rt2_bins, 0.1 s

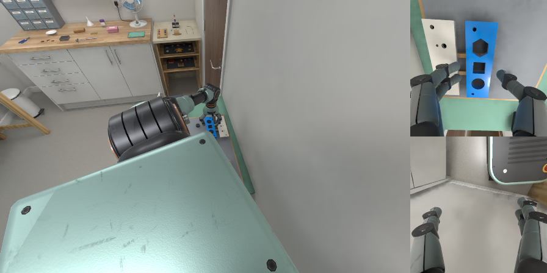R 185 -265 627, 3 -4 -100, 2 100 -4, 126, tips 0 -75 146, 12 74 147, -12 74 147. L 388 635 936, 0 -2 -100, -96 30 -1, 62, tips 0 40 145, 12 -39 146, -12 -39 146. Base. Head 65 54. Camera 84 68 1682, 25 53 -81, 90 -43 0

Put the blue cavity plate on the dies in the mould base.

0 128 128 128 128 128 128 0 128 128 128 128 128 128 128 128 128 128 128 124 128 128 128 129 128 128 128 128 128 128 128 128 128 128 128 128 128 128
